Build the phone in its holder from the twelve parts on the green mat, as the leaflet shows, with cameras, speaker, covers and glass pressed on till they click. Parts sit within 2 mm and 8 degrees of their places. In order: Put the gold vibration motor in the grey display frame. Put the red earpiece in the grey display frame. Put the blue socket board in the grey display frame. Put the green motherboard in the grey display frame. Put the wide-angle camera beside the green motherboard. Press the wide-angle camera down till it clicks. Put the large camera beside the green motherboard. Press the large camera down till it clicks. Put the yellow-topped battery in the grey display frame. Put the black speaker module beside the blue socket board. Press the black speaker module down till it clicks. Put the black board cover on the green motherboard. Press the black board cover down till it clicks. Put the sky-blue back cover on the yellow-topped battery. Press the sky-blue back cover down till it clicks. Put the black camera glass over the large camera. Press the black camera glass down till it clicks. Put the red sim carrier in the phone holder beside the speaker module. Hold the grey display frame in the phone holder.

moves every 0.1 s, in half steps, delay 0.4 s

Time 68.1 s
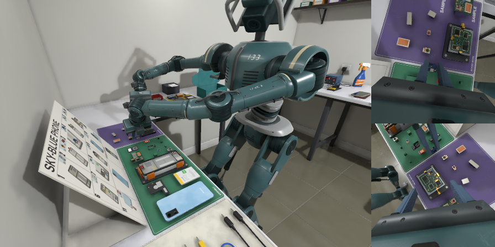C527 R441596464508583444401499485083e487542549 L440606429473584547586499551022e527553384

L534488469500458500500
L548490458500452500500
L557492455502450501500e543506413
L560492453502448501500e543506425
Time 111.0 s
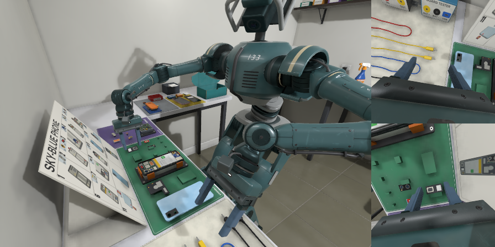C527 R441610410508599487415500448052e466545485 L512594315451582471449499586081e613543320

R500502500
R500500500500500500497
hold
R500500500500500500497
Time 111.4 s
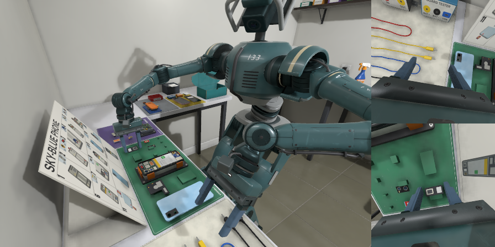C527 R441613410508599488415500448052e466546484 L512594315451582471449499586081e613543320

R500500500
R500500500500500500497
hold
hold
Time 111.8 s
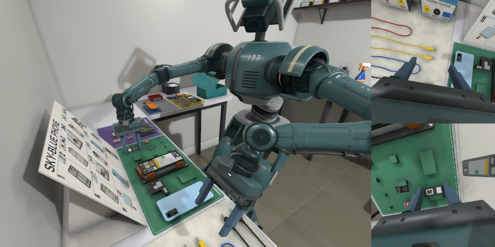C527 R441613410508599488415500447049e466546484 L512594315451582471449499586081e613543320

hold
R500496500
R500490500500502500500
R502484499498508499500
R507482496495518496500
R522480488491532495500
R539478480487544496500
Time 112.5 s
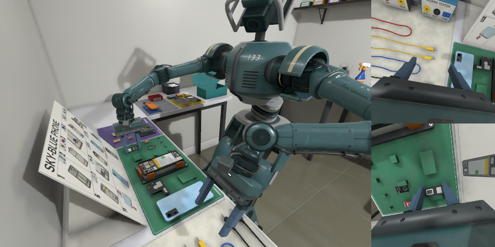C527 R441613410508599488415500447045e466546484 L512594315451582471449499586081e613543320

R551478476485550495500
R556484473485552495500
R561488470484552497500
R564490469485554500500
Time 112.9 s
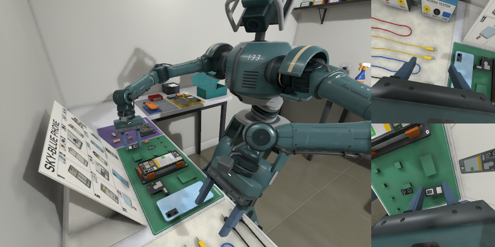C527 R443609408508598483408500460045e466545487 L512594315451582471449499586081e613543320

R566492470485554502500
R566494470485552502500
R567496472484552504500
R567498472486554506500
